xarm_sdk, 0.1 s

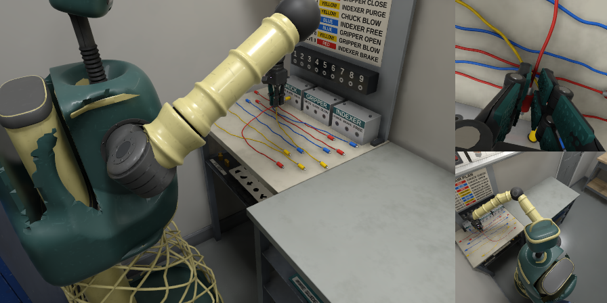R 736 185 932, 3 1 -100, -5 100 0, 12. Base. Camera -24 -911 1585, 35 75 -56, 88 -47 -9
arm.set_servo_cartesian([735.9, 185.0, 932.3, 179.8, 1.6, -176.9])
arm.set_gripper_position(91)
base.move(0.0, 0.0, 0.0)

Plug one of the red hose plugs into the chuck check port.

arm.set_servo_cartesian([757.4, 170.0, 922.7, 180.1, 2.0, -179.1])
arm.set_gripper_position(4)
